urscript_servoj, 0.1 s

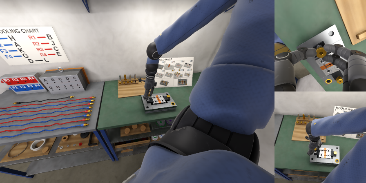R joints -8 132 -13 139 -44 11 -150, 444 -498 100, 2 1 -100, 38 -93 0, 14, tips 0 -20 157, 15 17 160, -15 16 159. Torso joints 664. Base. Head -44 40. Camera 114 -66 609, 55 -52 -65, -69 -72 0
servoj([-0.1469, 2.3021, -0.2238, 2.4243, -0.7605, 0.1870, -2.6186])
rq_move(232)
set_thumb([0.000, -0.020, 0.157])
set_index([0.015, 0.017, 0.160])
set_middle([-0.015, 0.016, 0.159])
set_torso([0.664])
set_base([0.000, 0.000, 0.0000])
set_head([-0.7610, 0.6993])

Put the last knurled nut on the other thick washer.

servoj([-0.1697, 2.2867, -0.2325, 2.4309, -0.7519, 0.1532, -2.6910])
rq_move(255)
set_thumb([0.000, -0.005, 0.149])
set_index([0.015, 0.002, 0.152])
set_middle([-0.015, 0.002, 0.152])
set_base([0.000, 0.000, -0.0003])
set_head([-0.7597, 0.6994])
